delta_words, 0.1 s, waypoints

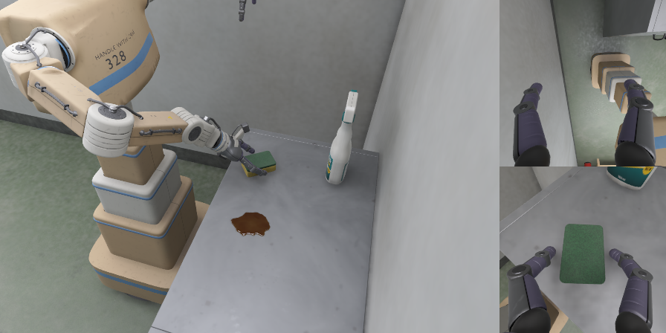R 22 805 828, 67 71 24, 34 0 -94, 86, tips 0 -51 146, 0 51 147. L -5 535 1314, 0 100 0, -29 0 -96, 126, tips 0 75 146, 0 -74 147. Camera 1734, 0 71 71, 100 0 0

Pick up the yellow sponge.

R right 0 ccw 1 close 1t500500500i500500499 L near 1 tipaway 0
